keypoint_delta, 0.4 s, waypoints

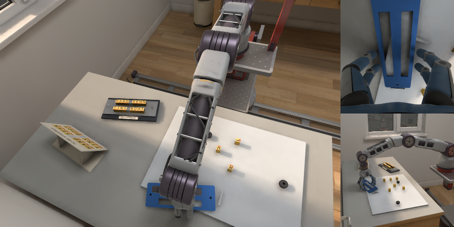R -10 731 167, 4 99 13, 7 -13 99, 87, tips 18 -53 147, 18 51 147, -18 50 147, -18 -50 147. Camera 758, -7 82 57, 100 8 0

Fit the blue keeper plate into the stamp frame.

R500507500500501493501500507t500498500i500505499m500505499r500495499
